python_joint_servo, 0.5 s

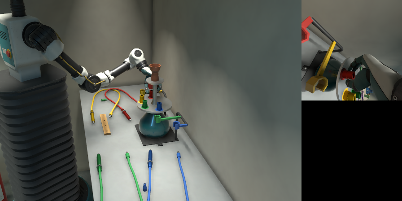R joints 32 7 73 -42 -97 27, 487 -420 222, -44 -34 -83, 63 -78 -1, 27, tips 14 23 124, 23 65 125, 6 65 124, -10 43 56, -22 42 52. Torso joints 432. Base. Camera -596 -1495 922, 63 63 -44, 71 -70 1
arm.servo_j([0.557, 0.125, 1.279, -0.732, -1.692, 0.476])
arm.gripper.move(0.027)
arm.move_thumb(0.014, 0.023, 0.124)
arm.move_index(0.023, 0.065, 0.125)
arm.move_middle(0.006, 0.065, 0.124)
arm.move_ring(-0.010, 0.043, 0.056)
arm.move_little(-0.022, 0.042, 0.052)
torso.move(0.432)
base.move(0.000, 0.000, 0.000)

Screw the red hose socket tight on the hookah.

arm.servo_j([0.176, 0.359, 1.867, -0.095, -1.332, -0.213])
arm.move_thumb(0.015, 0.025, 0.124)
arm.move_index(0.024, 0.068, 0.126)
arm.move_middle(0.006, 0.068, 0.125)
arm.move_ring(-0.010, 0.041, 0.062)
arm.move_little(-0.021, 0.038, 0.058)
